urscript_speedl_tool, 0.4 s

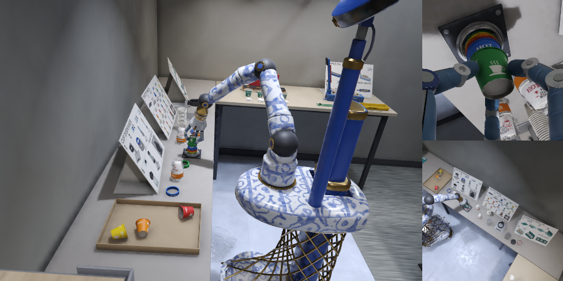R -44 779 1493, -21 95 23, -65 -31 70, 38, tips 0 -26 146, 24 14 146, -24 13 146. Base. Camera 877, 3 46 88, 100 -7 0

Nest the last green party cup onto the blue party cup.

speedl(in_tool([0.000, -0.008, 0.022, 0.00, 0.00, 0.00]), a=5)
rq_move(184)
set_thumb([0.000, -0.008, 0.002])
set_index([0.008, 0.003, 0.002])
set_middle([-0.011, 0.004, -0.001])
set_base([0.000, 0.000, 0.000])
